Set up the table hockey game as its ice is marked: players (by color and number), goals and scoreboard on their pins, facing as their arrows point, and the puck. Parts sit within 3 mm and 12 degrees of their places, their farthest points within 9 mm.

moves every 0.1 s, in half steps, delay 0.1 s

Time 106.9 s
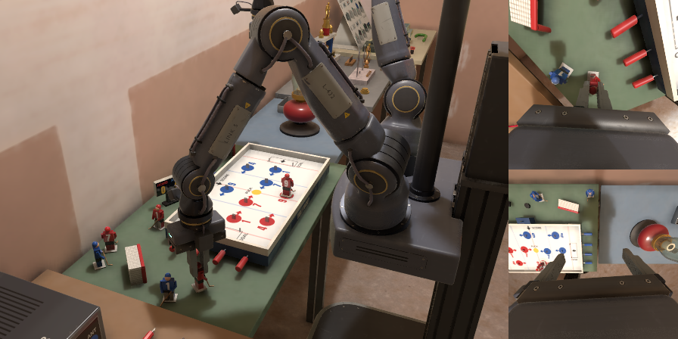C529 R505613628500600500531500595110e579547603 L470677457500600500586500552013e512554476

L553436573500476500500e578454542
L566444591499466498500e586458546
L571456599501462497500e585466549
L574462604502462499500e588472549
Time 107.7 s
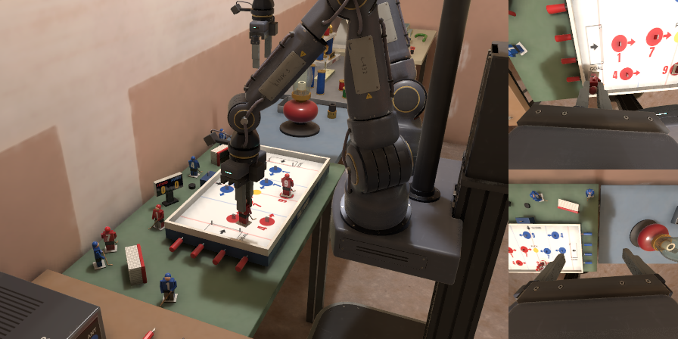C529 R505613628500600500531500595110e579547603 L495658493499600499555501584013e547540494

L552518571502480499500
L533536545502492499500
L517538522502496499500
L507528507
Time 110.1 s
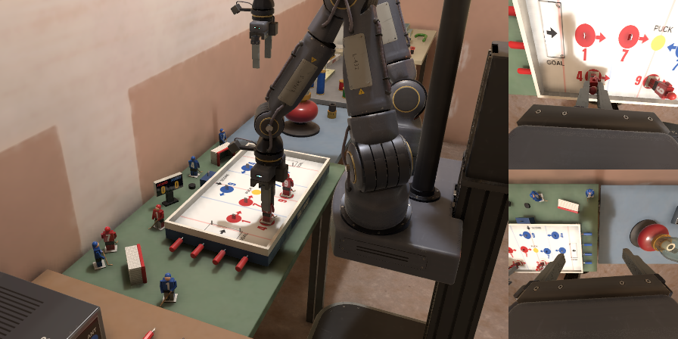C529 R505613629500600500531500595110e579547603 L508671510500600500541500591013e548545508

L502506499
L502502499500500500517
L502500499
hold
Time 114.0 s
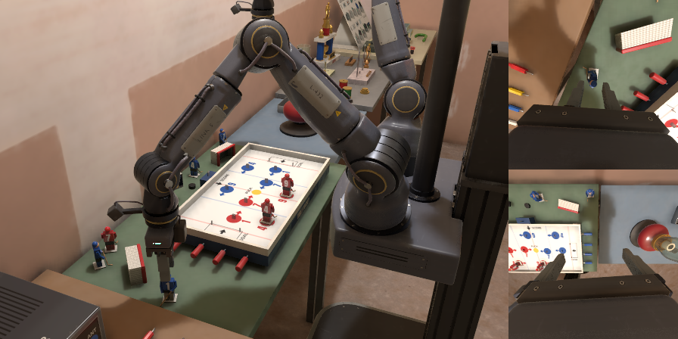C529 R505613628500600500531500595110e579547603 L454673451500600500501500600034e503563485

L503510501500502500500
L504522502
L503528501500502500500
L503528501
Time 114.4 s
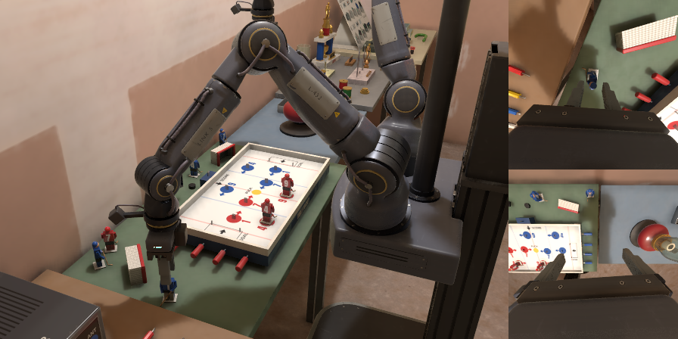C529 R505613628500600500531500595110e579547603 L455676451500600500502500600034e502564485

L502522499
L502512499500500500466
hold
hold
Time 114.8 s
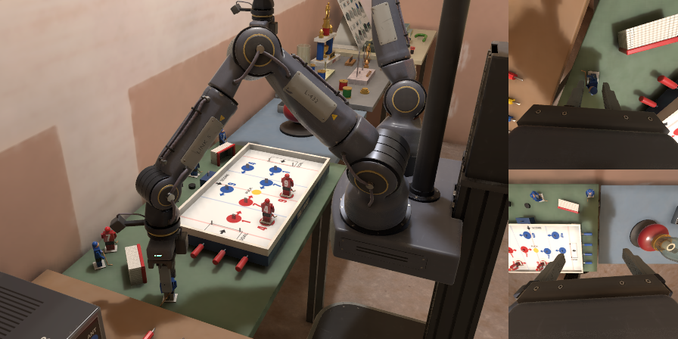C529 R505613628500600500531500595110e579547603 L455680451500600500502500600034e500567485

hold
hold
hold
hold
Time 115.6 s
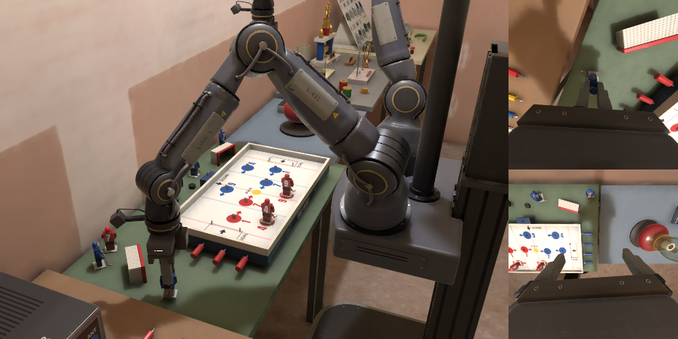C529 R505613628500600500531500595110e579547603 L455676452500600500502500600013e501566485

L537444574500504500500e559452542
L547452596500506500500e568452551
L553464604500508500500e570460552
L553472609500510500500e570468552
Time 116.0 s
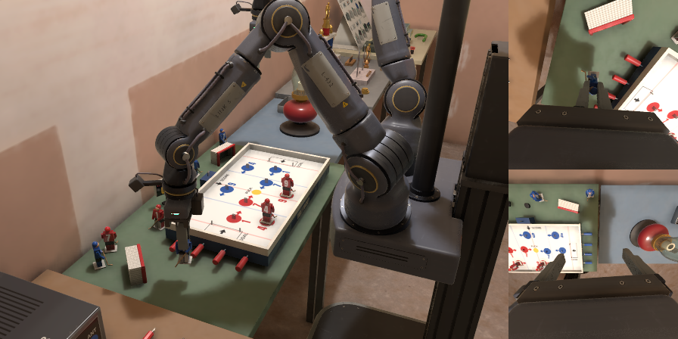C529 R505613628500600500531500595110e579547603 L463665469500600500506500600013e513556494

L553478609500512500500e568474548
L554480610500512500500e569480545
L556482612502512499500e568486544
L554484610502512499500
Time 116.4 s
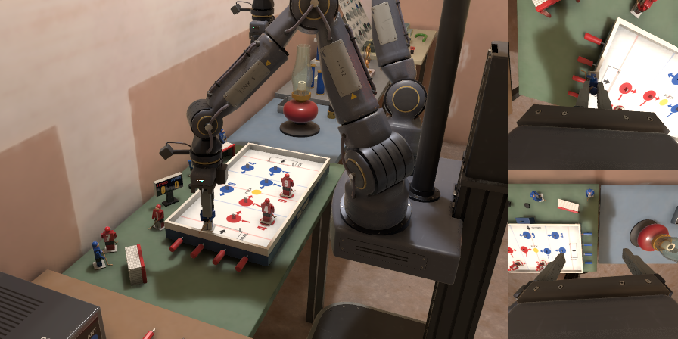C529 R505613628500600500531500595110e579547603 L474661492499600500514500599013e529549504

L554486610502512499500
L554488610500512500500
L553488611500512500500e560504544
L556490612500512500500e559508545
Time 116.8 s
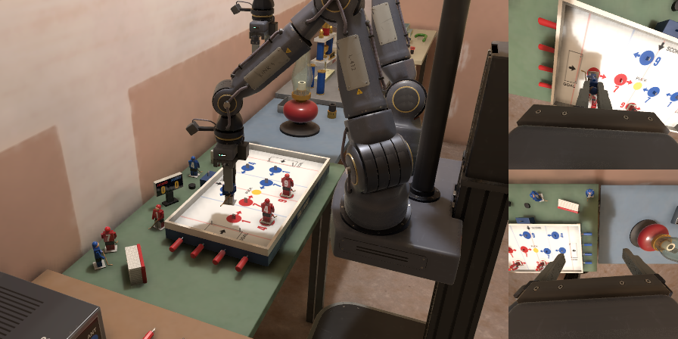C529 R505613628500600500531500595110e579547603 L486658516499600500523500597013e543548512

L554492610502512499500e554510538
L553492609502512499500e549514534
L553494609502512499500e547518534
L553496609502510499500e543520536
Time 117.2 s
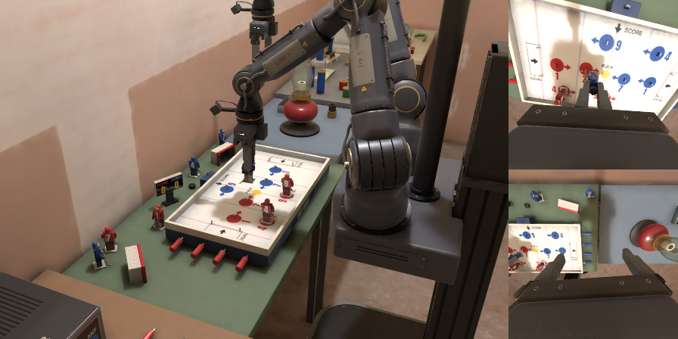C529 R505613629500600500531500595110e579547603 L497657540500600499532501595013e556550521

L556498612500510500500
L553500609500510500500
L551508605502508499500
L546514594503506501500e524536539
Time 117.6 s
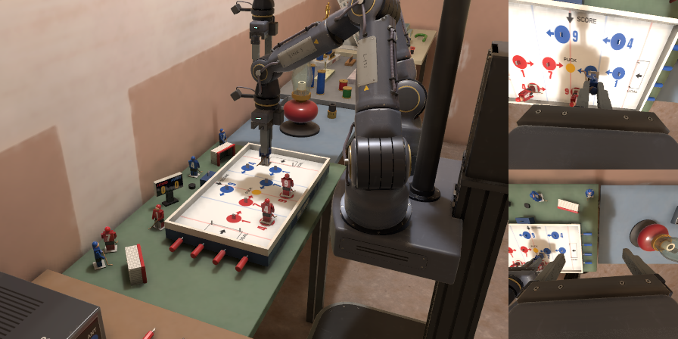C529 R505613629500600500531500595110e579547603 L509657564500600499538501592013e565555530

L536524572
L525532548
L512532521502500499500
L502524503
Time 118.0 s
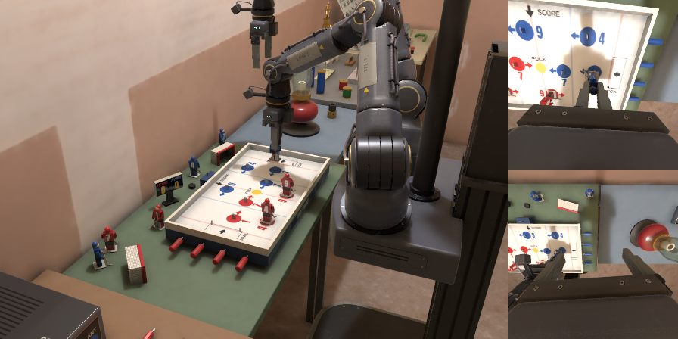C529 R505613629500600500531500595110e579547603 L516663579500600500540500591013e569562537

L501516497
L501508497
L501502497
hold
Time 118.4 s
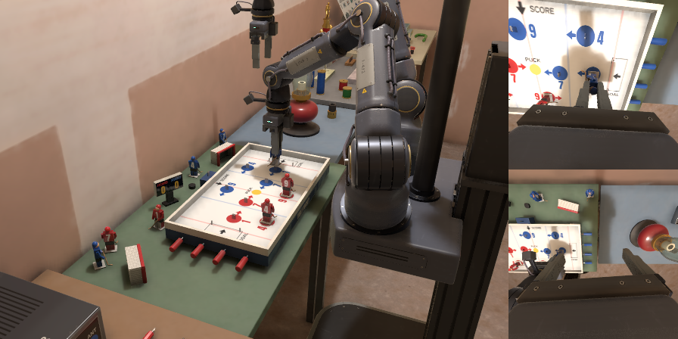C529 R505613629500600500531500595110e579547603 L515666579500600500540500591013e568564539

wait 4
L501498497
L499498496
hold
hold
hold
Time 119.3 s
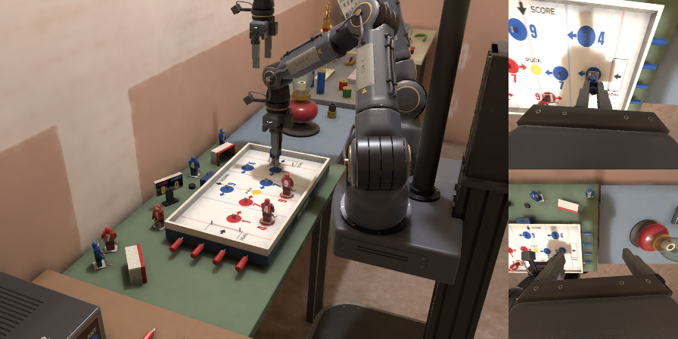C529 R505613629500600500531500595110e579547603 L515666579500600500540500591013e568564539

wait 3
L502500499
L502502499
L502506499
L502512499
L502520496
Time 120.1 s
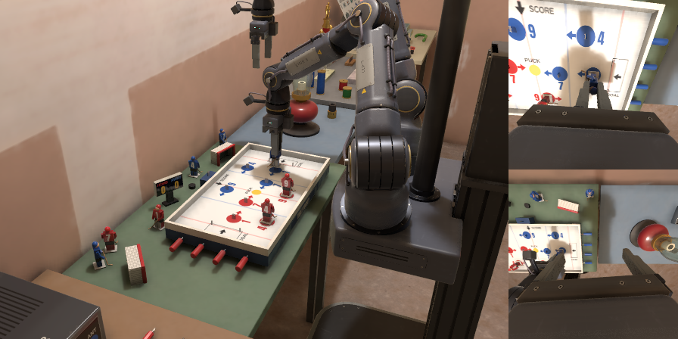C529 R505613629500600500531500595110e579547603 L515667579500600500540500591013e567564539

L502524496
L501520497
L501512497
hold
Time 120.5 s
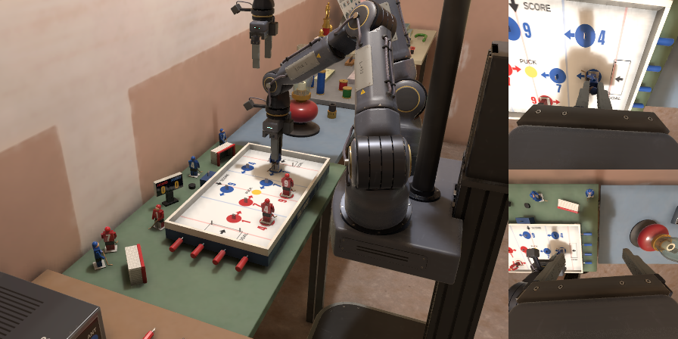C529 R505613629500600500531500595110e579547603 L515670579500600500540500591013e567566540

hold
L501508497
L501510497
L501506497
L501502497500500500517
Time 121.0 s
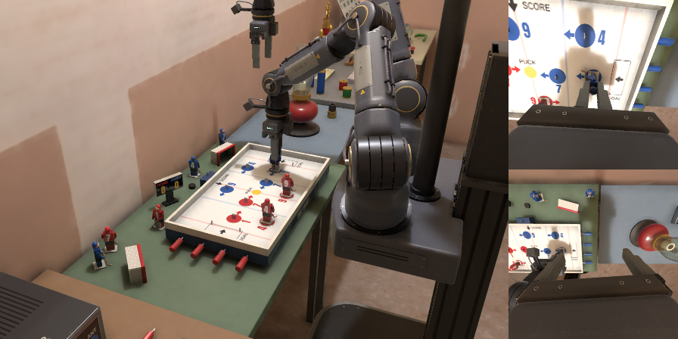C529 R505613629500600500531500595110e579547603 L515671579500600500540500591013e566566541

L502500496
hold
hold
hold
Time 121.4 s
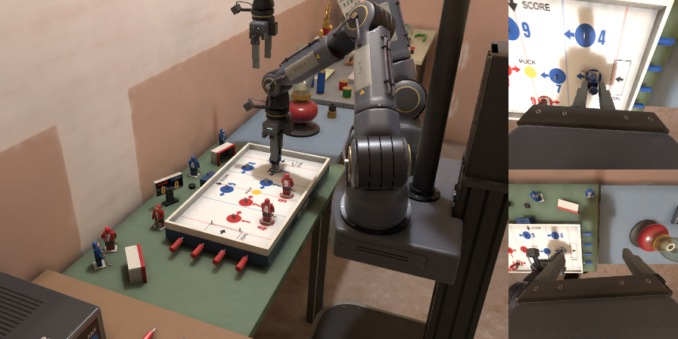C529 R505613629500600500531500595110e579547603 L515671579500600500540500591027e566566540

hold
L502496499
L502484499
L498468497e512492492
L487448487
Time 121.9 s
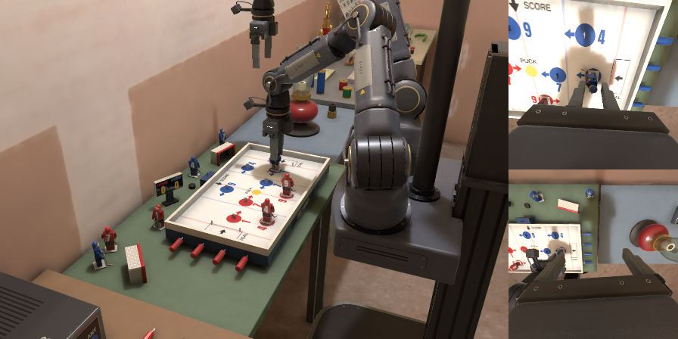C529 R505613629500600500531500595110e579547603 L516669579500600500540500591030e566565540

L473436475501498502504
L446444452501494502500
L420458431499490503500
L402474419499486503500
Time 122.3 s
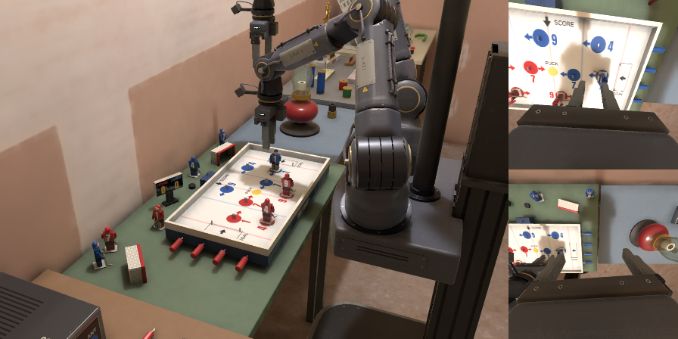C529 R505613629500600500531500595110e579547603 L507657571499600501538500593030e566560535

L401484417501484502500e441490484
L400492415501482502500e439498488
L399496414501480504500e433502490
L400500415501480504500e432506488
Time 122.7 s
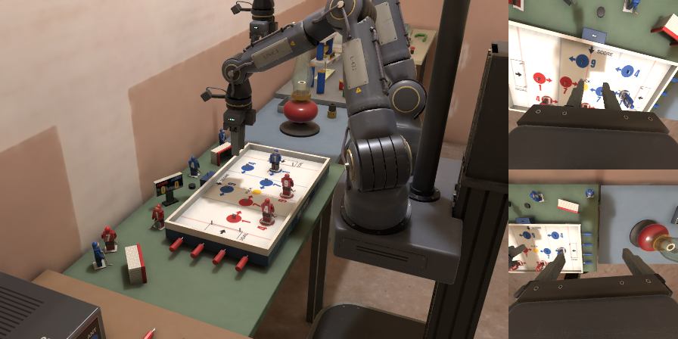C529 R505613629500600500531500595110e579547603 L485654554498600501526500597034e553557530

L400502415501480504500
L399506414501478504500
L400508415501480504500
L399510414501480504500
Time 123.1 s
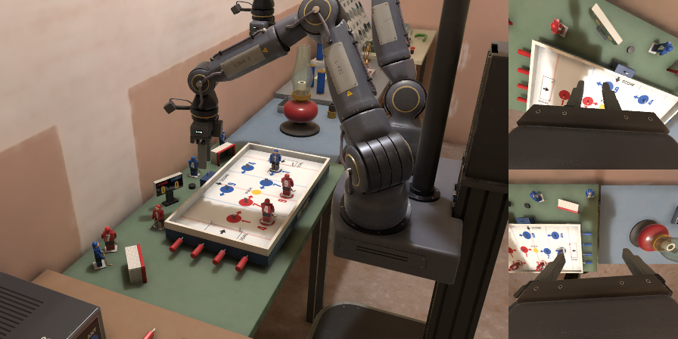C529 R505613629500600500531500595110e579547603 L463655536495600501511500599034e537559527

L401510417501480504500e420534481
L400512415501478504500e420542481
L401514417499480506500
L399516414499480506500
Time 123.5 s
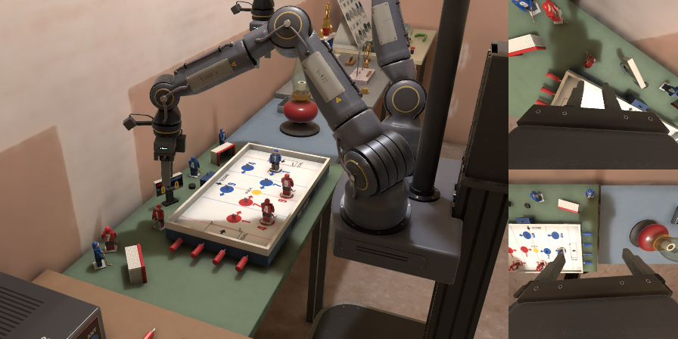C529 R505613629500600500531500595110e579547603 L442658518492600500495500600034e520565522

L401518417501482504500
L406524421499484503500
L411532425499488503500
L431540440
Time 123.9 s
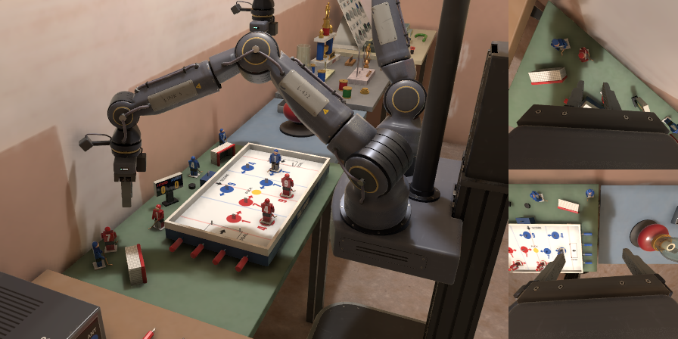C529 R505613628500600500531500595110e579547603 L420663501491600498483500598034e502577513

L452542457501498502500e454562471
L476536478501498502500e473544489
L494526494e489522498
L501514502
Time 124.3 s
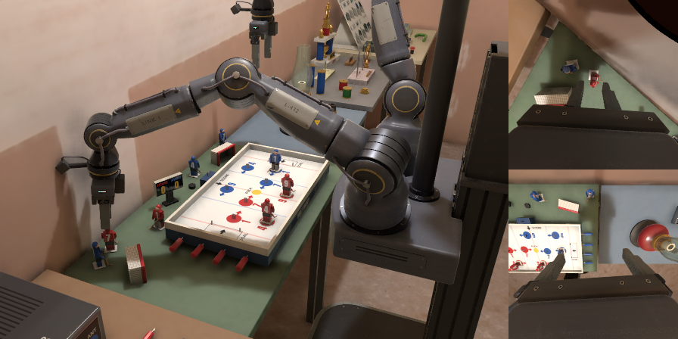C529 R505613628500600500531500595110e579547603 L411671493490600498480500598034e491589506

L503506501
hold
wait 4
L503498501
hold
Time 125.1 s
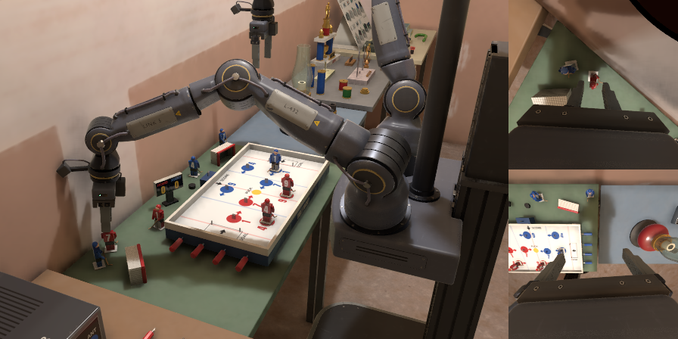C529 R505613628500600500531500595110e579547603 L411673493490599498480500598034e491590506

hold
hold
L503508501
L504520499
L504528499
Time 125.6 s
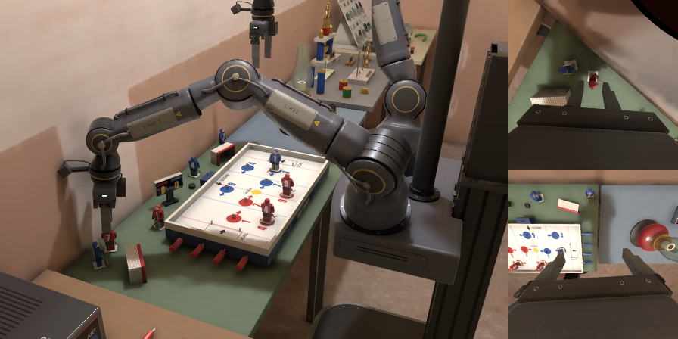C529 R505613628500600500531500595110e579547603 L412674493490599498481500598034e491590506

L502528499
L502522499
L502512499500500500466
L503504501
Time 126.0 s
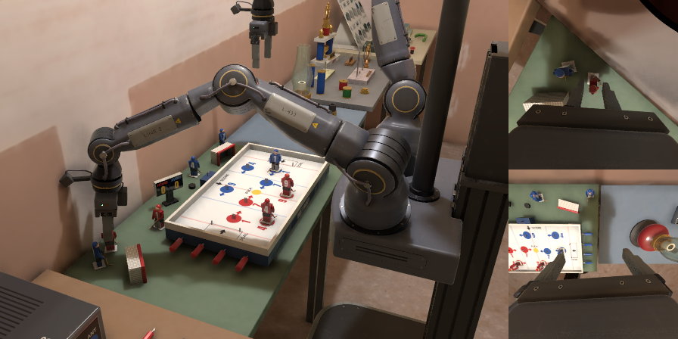C529 R505613628500600500531500595110e579547603 L412680493490599498480500598034e490593506

hold
hold
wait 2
L502496499
L502484499
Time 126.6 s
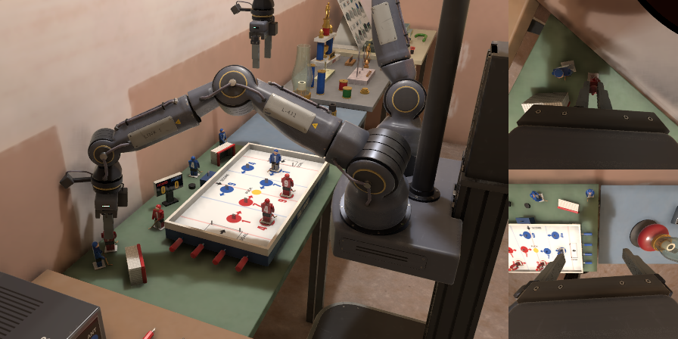C529 R505613628500600500531500595110e579547603 L412680493490599498480500598013e490593506

L506468501
L524448511500504500500
L548434521498508501500
L577432535498514501500
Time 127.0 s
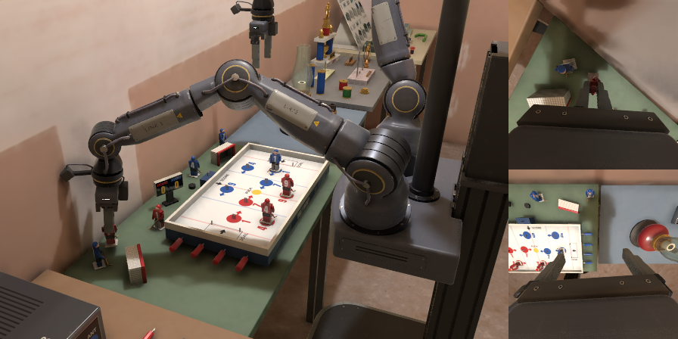C529 R505613628500600500531500595110e579547603 L413674494490599498481500598013e492588507

L598444545500520500500e577416540
L608458550500524500500
L616468555500528500500
L615474553499528498500
